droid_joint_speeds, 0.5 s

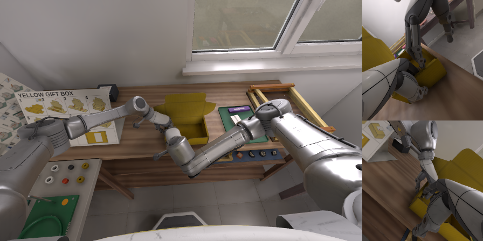R joints 59 30 -103 120 4 -87 112, 491 19 71, 14 4 -99, 98 14 14, 93, tips 10 -1 134, 24 114 133, 7 102 136, -11 103 131. L joints 53 35 -74 65 -65 49 100, 594 48 23, 1 -6 -100, 11 99 -6, 3, tips 18 -45 132, 25 -65 135, 7 -63 134, -11 -62 130. Torso joints 808. Base. Camera 130 -6 701, 63 -5 -78, -8 -100 0

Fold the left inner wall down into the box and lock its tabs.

[0.01, 0.01, 0.02, 0.05, 0.02, -0.04, -0.01, 0.20, 0.000, 0.000, 0.000, 0.001, 0.007, 0.000, 0.000, 0.000, 0.000, 0.000, 0.000, 0.000, 0.00, 0.00, 0.00, 0.01, -0.01, -0.01, 0.01, 1.00, 0.000, 0.000, 0.000, 0.000, 0.000, 0.000, 0.000, 0.000, 0.000, 0.000, 0.000, 0.000, 0.002, 0.000, 0.000, 0.000]
